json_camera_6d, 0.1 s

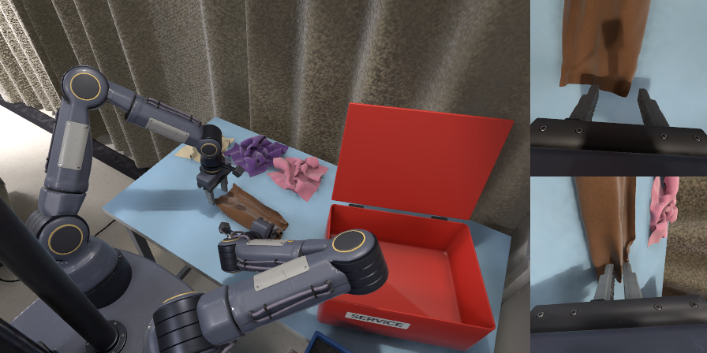R 23 164 1002, 44 -10 89, 31 -92 -25, 12. L -150 58 1074, 1 69 72, -53 61 -58, 55. Base. Camera 868, 0 -70 -72
{"right": {"position": [0.023, 0.164, 1.002], "rotation": [-0.843, -0.386, 0.374, 0.307, -0.917, -0.253], "gripper": 0.012}, "left": {"position": [-0.150, 0.058, 1.074], "rotation": [0.845, 0.381, -0.375, -0.534, 0.610, -0.585], "gripper": 0.055}, "base": [0.000, 0.000, 0.000]}

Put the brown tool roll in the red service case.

{"right": {"position": [0.022, 0.162, 0.996], "rotation": [-0.844, -0.383, 0.377, 0.349, -0.924, -0.156], "gripper": 0.024}, "left": {"position": [-0.150, 0.058, 1.074], "rotation": [0.845, 0.381, -0.375, -0.535, 0.610, -0.585], "gripper": 0.055}, "base": [0.000, 0.000, 0.000]}
